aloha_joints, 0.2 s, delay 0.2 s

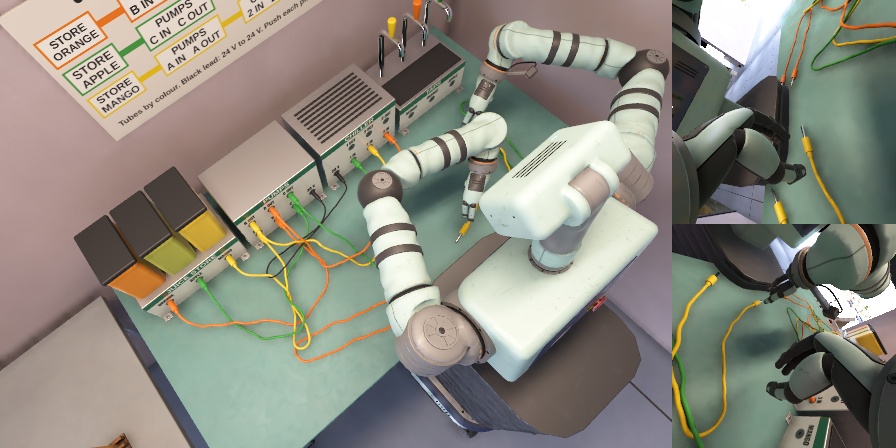R joints 45 80 -30 110 147 -92 -45, 417 -267 132, 10 5 -99, -28 96 2, 20, tips 12 23 104, 18 55 105, 4 55 105. L joints 102 0 -81 82 164 -128 -88, 264 -108 82, -8 -8 -99, 57 -82 2, 39, tips 13 -13 104, 17 -65 106, 4 -65 106. Torso joints 212. Base. Camera 49 362 1104, 36 -17 -92, -64 -76 -10
[1.784, -0.002, -1.417, 1.435, 2.855, -2.229, -1.545, 0.49, 0.013, -0.013, 0.104, 0.017, -0.065, 0.106, 0.004, -0.065, 0.106, 0.793, 1.402, -0.521, 1.921, 2.571, -1.601, -0.793, 0.25, 0.012, 0.023, 0.104, 0.018, 0.055, 0.105, 0.004, 0.055, 0.105, 0.212, 0.000, 0.000, 0.000]

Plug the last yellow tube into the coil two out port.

[1.752, 0.002, -1.367, 1.455, 2.860, -2.296, -1.467, 0.49, 0.012, -0.013, 0.104, 0.017, -0.066, 0.105, 0.004, -0.065, 0.106, 0.795, 1.394, -0.522, 1.939, 2.577, -1.616, -0.809, 0.25, 0.012, 0.023, 0.104, 0.018, 0.055, 0.105, 0.003, 0.056, 0.105, 0.211, 0.000, 0.000, 0.000]
